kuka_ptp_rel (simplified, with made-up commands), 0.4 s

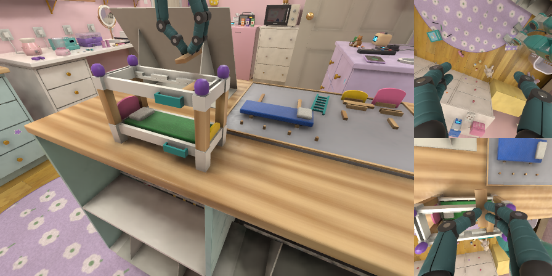R joints 83 67 -65 91 -86 104 19, 466 -315 1004, -14 -13 -98, -90 -39 18, 4, tips 0 -11 146, 12 10 147, -12 11 147. L joints 58 112 -33 123 -64 93 -104, 301 389 1098, 0 0 -100, -76 -65 0, 112, tips 0 66 145, 12 -64 147, -12 -64 147. Torso joints 484. Base. Head -46 35. Camera 170 -63 1057, 57 -59 -57, -72 -70 0

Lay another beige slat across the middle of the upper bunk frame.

R: PTP_REL {A1 4.51, A2 -8.47, A3 -5.84, A4 -4.93, A5 1.49, A6 -1.67, A7 7.08}
R: GRIP(0.0)
L: PTP_REL {A1 0.09, A2 -0.10, A3 0.12, A4 0.07, A5 0.00, A6 0.14, A7 0.21}
L: GRIP(112.7)
